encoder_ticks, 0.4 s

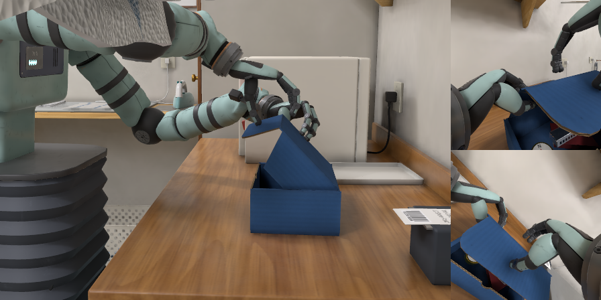R joints 82 31 -73 107 65 -111 127, 511 11 185, 29 0 -96, 96 1 29, 52, tips 13 7 105, 18 72 106, 3 71 105. L joints 29 25 -17 95 76 -40 21, 563 71 141, 20 -79 -57, -87 12 -47, 3, tips 10 -26 104, 18 -40 100, 4 -43 105. Torso joints 297. Base. Camera 547 -1026 298, -12 98 -17, 99 12 0
2980,2403,1222,3270,2784,783,3490,52,13,7,105,18,72,106,3,71,105,2379,2329,1855,3124,2917,1590,2290,3,10,-26,104,18,-40,100,4,-43,105,297,0,0,2048

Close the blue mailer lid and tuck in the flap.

2967,2386,1236,3169,2827,871,3389,52,13,7,105,18,71,105,3,71,105,2383,2329,1852,3113,2922,1587,2287,0,13,-58,88,17,-39,100,6,-20,88,297,0,0,2048
